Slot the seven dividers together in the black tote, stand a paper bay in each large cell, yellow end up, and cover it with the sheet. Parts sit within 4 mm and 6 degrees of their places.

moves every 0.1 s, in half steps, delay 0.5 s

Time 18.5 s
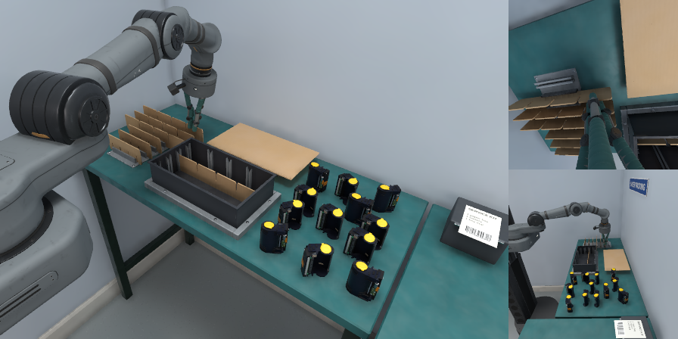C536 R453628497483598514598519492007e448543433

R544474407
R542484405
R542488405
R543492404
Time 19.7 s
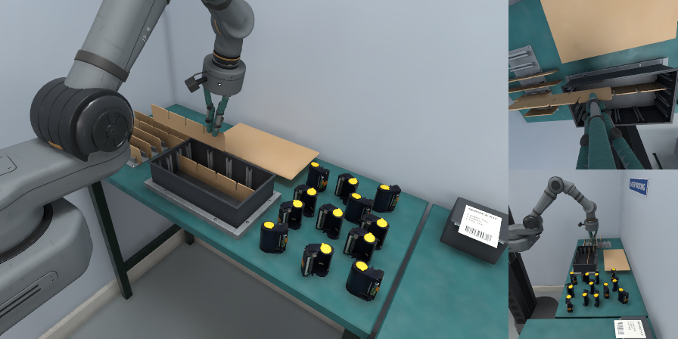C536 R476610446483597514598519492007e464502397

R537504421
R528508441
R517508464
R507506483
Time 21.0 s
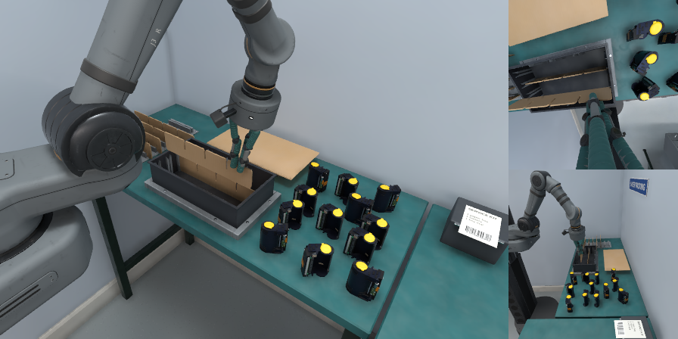C536 R492611411483598513598518492007e475496375

R503532499
R498528499
R498524499
R500514500
hold
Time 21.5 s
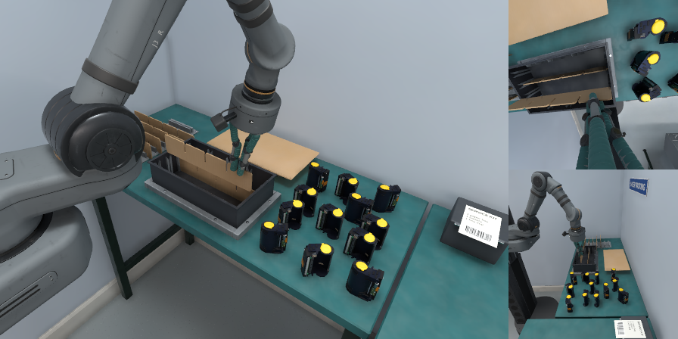C536 R493615411482597513598519492007e478499377

hold
R500516500
R500534500
R500548500
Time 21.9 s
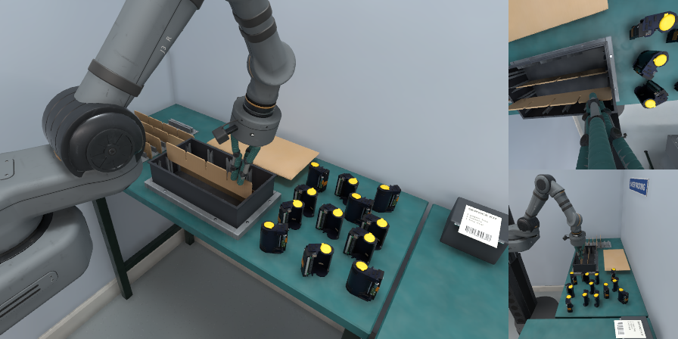C536 R493620411482597513598519492007e480501379

R500552500
R500546500
R500532500
R500516500
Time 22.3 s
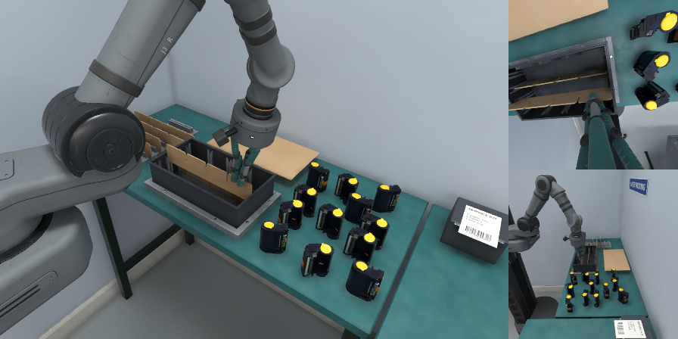C536 R493623411482597513598519492007e482503381

hold
hold
R500502500500500500510
R500502500500500500507
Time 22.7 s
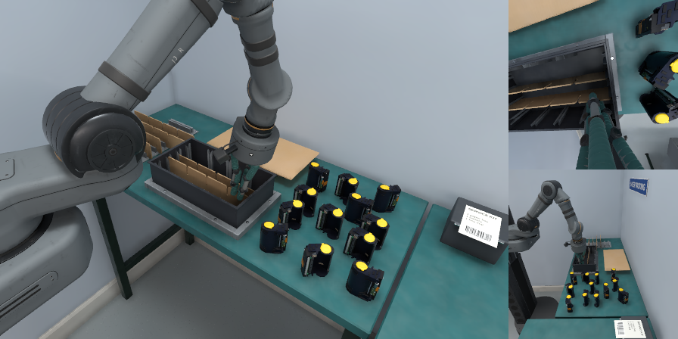C536 R493634411482597513598519492007e486509384

hold
hold
R500496500
R500478500
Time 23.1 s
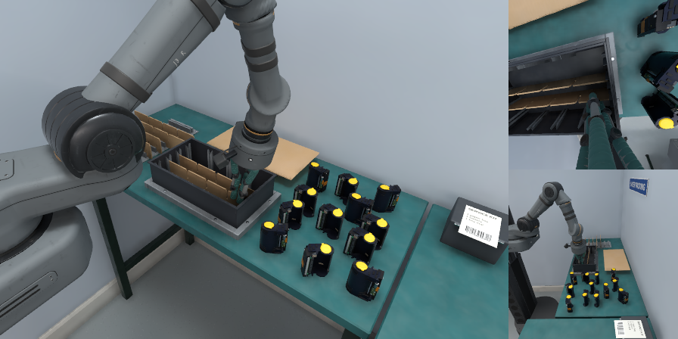C536 R492634411482597513598519492008e487510385

R500460500
R496450507500498500500
R489448519501492498500
R474460545501482496500
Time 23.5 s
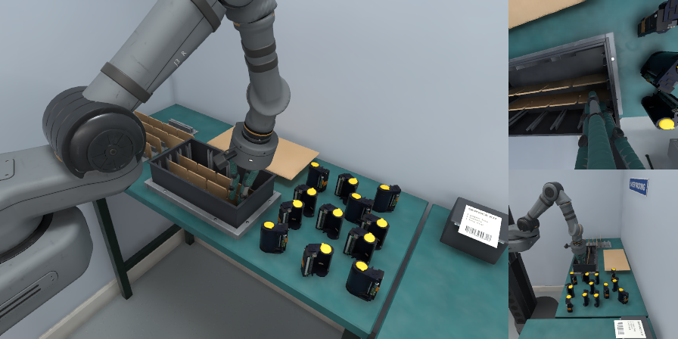C536 R492634411482597513598519492014e487510385

R459474571500474493514
R451486587500470490500
R447494590500468490500
R448500588501466491500
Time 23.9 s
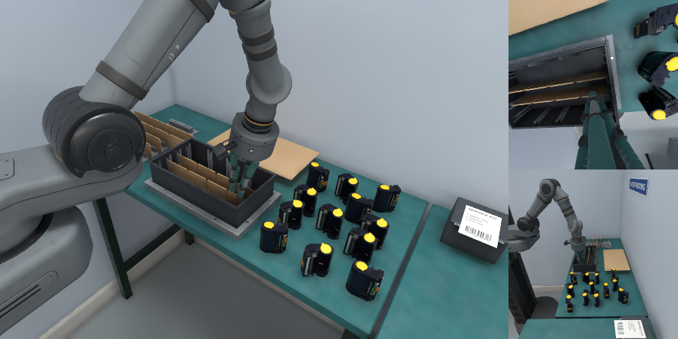C536 R492624413483598514598518495014e481503382

R451502587501466491500
R450504589501466491500
R447504590500468493500
R450506589498468492500
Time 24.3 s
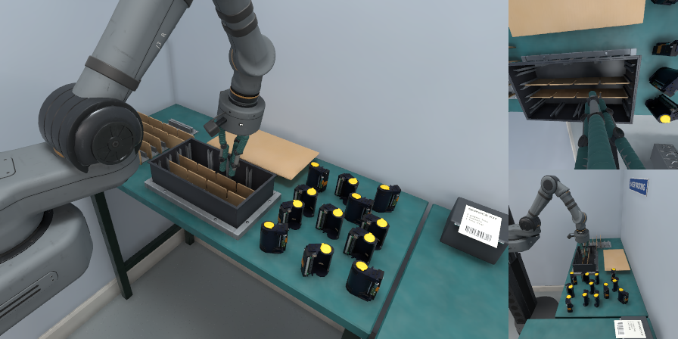C536 R483620427486598511598513513021e470502393

R451506587498466492500
R450508589500466493500
R450508589500468493500
R448510588500468493500
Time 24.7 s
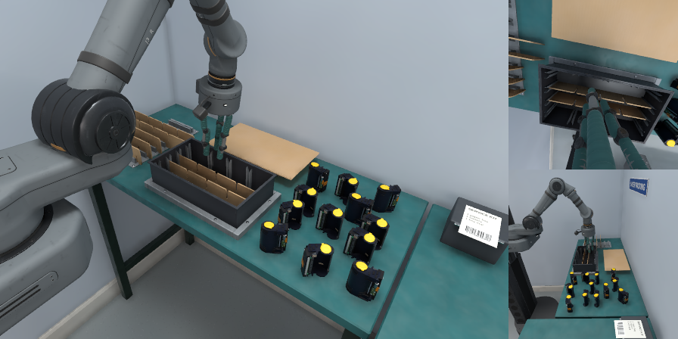C536 R471621449490599507591506540028e460507406

R450510589500466493500
R453512584500468493500
R458516576499472494500
R470516555501480496500
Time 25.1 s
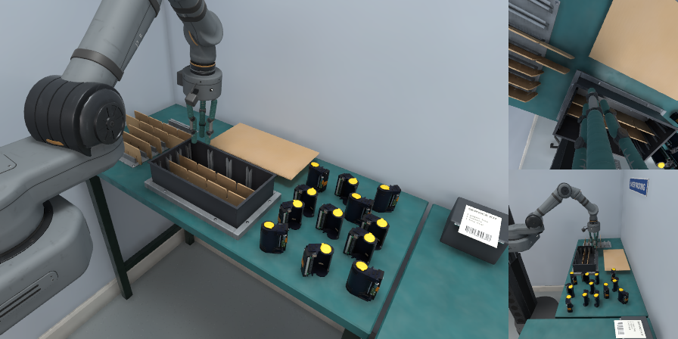C536 R461622466494600503581503559028e450517420

R484516535501488498500
R495508518
hold
hold
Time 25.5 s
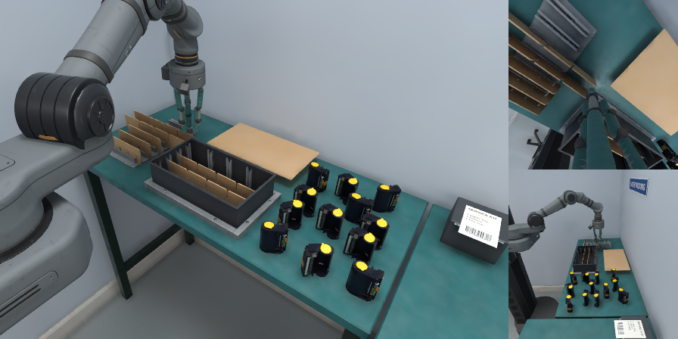C536 R449625486499600500562501578028e440532432

R500500500501500498500
hold
hold
hold
